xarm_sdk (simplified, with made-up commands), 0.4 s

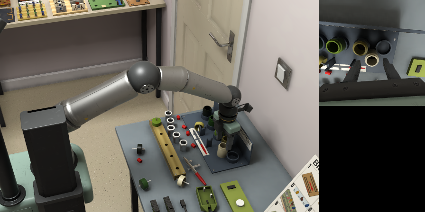R -14 -634 78, 0 0 -100, -98 -17 0, 54. Base. Camera -1084 -27 1241, 74 -24 -63, -30 -95 1
arm.set_servo_cartesian([-13.9, -633.6, 77.6, -179.9, -0.1, -80.0])
arm.set_gripper_position(421)
base.move(0.0, 0.0, 0.0)

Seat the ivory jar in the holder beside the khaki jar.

arm.set_servo_cartesian([-14.3, -633.7, 52.7, -179.9, -0.2, -80.0])
base.move(-0.2, 0.0, 0.0)
